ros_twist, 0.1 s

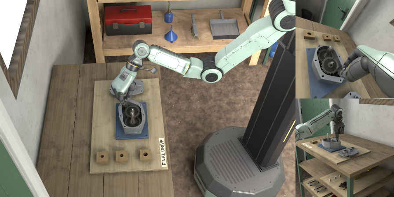R 702 -174 102, 2 2 -100, 92 38 2, 0, tips 20 43 148, 22 68 150, 8 54 76, -14 52 67. Camera 1005 838 1371, -24 -59 -77, -93 38 0

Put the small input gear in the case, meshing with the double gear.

twist: {linear: {x: 0.000, y: 0.000, z: 0.000}, angular: {x: 0.00, y: 0.00, z: 0.00}}
gripper: {position: 0.000}
thumb: {thumb_x: -0.005, thumb_y: -0.035, thumb_z: 0.010}
index: {index_x: -0.005, index_y: 0.036, index_z: 0.010}
middle: {middle_x: 0.000, middle_y: 0.000, middle_z: 0.000}
ring: {ring_x: 0.000, ring_y: 0.000, ring_z: 0.000}
